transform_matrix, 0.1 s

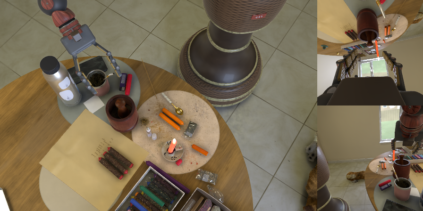R 473 -643 232, 68 37 -63, -44 90 5, 84. Camera 960 -534 1120, -38 5 -92, 17 99 -2
matrix: -0.587 -0.441 0.679 0.473 -0.242 0.896 0.373 -0.643 -0.772 0.055 -0.633 0.232; gripper: 0.084

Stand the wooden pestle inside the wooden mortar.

matrix: -0.586 -0.449 0.675 0.472 -0.246 0.892 0.380 -0.644 -0.772 0.057 -0.633 0.244; gripper: 0.110
